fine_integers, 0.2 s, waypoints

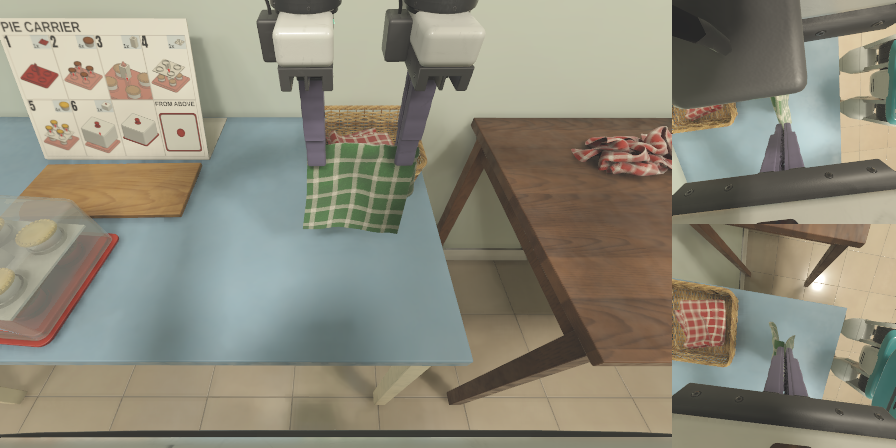R 458 -92 1052, 0 0 -100, -100 -1 0, 3. L 457 26 1052, 0 0 -100, -100 -1 0, 3. Base. Head 0 52. Camera 145 1 1297, 62 0 -79, 0 -100 0
45819,-9211,105233,-22345,22074,-41,284,45717,2648,105205,22329,-22065,24,290,0,0,0,-8,9077

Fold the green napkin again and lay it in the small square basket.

45839,-9286,105214,-22180,22243,21,0,45706,2581,105201,22378,-22123,-11,0,1213,-101,-769,-33,9082
